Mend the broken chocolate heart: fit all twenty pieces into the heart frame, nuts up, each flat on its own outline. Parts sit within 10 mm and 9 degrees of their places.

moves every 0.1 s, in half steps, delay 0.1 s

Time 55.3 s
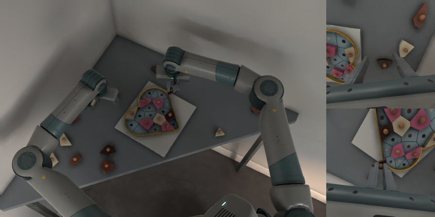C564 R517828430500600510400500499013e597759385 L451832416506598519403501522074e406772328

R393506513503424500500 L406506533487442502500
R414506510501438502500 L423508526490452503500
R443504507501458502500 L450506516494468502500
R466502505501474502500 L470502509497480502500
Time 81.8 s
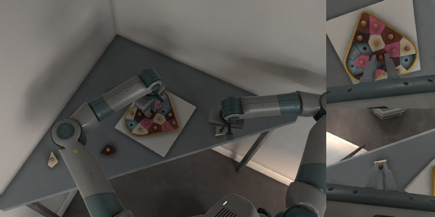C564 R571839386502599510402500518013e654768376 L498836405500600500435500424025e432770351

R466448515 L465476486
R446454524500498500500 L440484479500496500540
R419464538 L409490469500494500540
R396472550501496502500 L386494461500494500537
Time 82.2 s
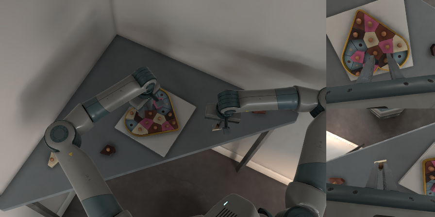C564 R565831389502599510401500517013e650764377 L491832403500600500436500423052e428768348

R380480559 L368496454500492500500
R371488564503496500500e370492532 L359498451500492500500e408502413
R368494566e364494527 L355498449500492500500e415500409
R366496567503496500500 L353498450498492501500e421498407
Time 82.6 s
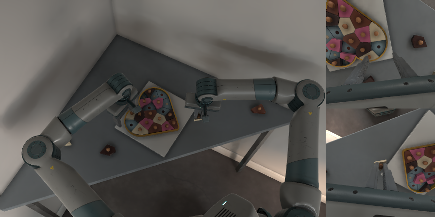C564 R545828399502600510401500515013e631762383 L469832396500600501440500420074e413769336

R367498569 L353496450498492501500
R367498569501496502500 L355498449498492501500
R367496569 L355496449500492500500
R369498568504496502500 L357498448500492500500e445502407
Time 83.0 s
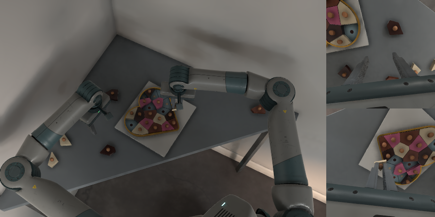C564 R522828411502600509401501513013e607762386 L444832388500600500444500417074e399769319

R372500565504496502500 L361500450500492500500
R380504562504496502500 L368502454498492501500
R398508554 L388508460500492503500
R418510544 L408510468
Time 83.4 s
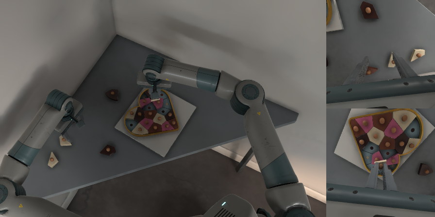C564 R501828422502600509401501511013e582762383 L420832380501600500448500415074e390769302

R446506531503498500500 L438508478501496502500
R470504519 L464504484
R487502509 L484500492
hold
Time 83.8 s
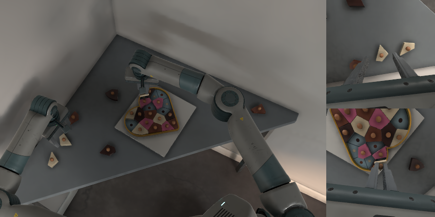C564 R491830427502599510401501510013e565764378 L409834377500600500449501414074e387770294

hold
L502498499
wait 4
R506496498 L504496499
L506496501
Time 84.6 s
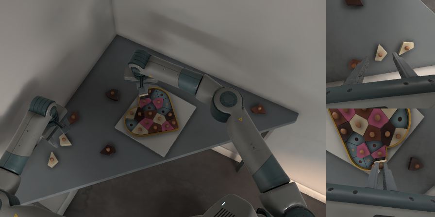C564 R490830428501599510401500510013e564764377 L409834377500600500450500414074e387771294

hold
L504496499
hold
hold
R504512495 L500512497500500500460
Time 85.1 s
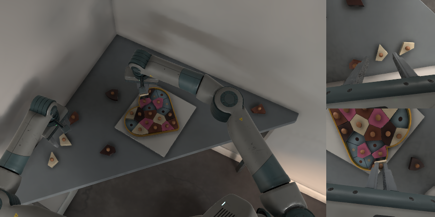C564 R491830428501599510401500510013e564764377 L409834377500600500450500414074e387771294

R504526495 L500526497500500500460
R504536495 L499538496498500501460
R503534498 L500538497500500500489
R503528498 L502530499500500500500
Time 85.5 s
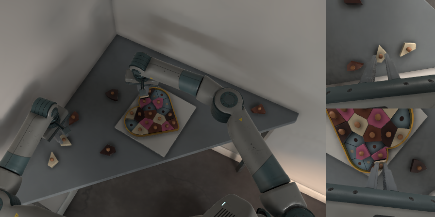C564 R491834427501599510401500510013e564766378 L409838377500600500450500414024e387772294

R503522498 L503518498
R502516499 L503508498
R502510499 L503502498500500500486
hold
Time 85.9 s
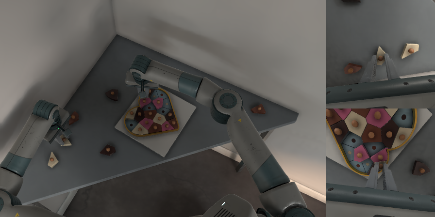C564 R491838428501599510401500510013e564769378 L409842377500600500450500414013e387773294

R503500498501500502512 L502498499500500500496
hold
R503498498
hold
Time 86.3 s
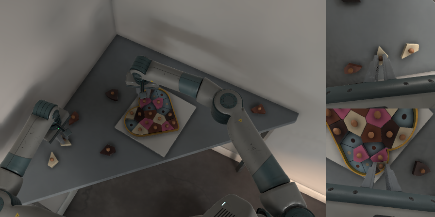C564 R491839428501599511401500510025e565769378 L409842377500600500450500414013e387774294

R503496498 L502496499
R503480498 L502484499
R503462498 L503470498
R509458496 L510454500
R521464495 L517446503
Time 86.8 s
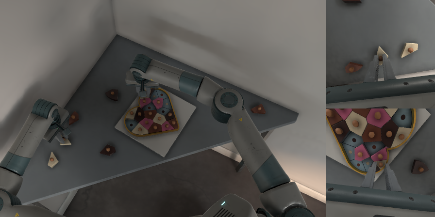C564 R491835428501599511401500510025e565768378 L409839377500600500450500414013e387773294

R544476493 L537446513500504500500
R569484492500502500540 L558452522500506500500
R599492487500502500540 L588464533500508500500e525480558
R627496485500502500537 L608472540500510500500e533482577
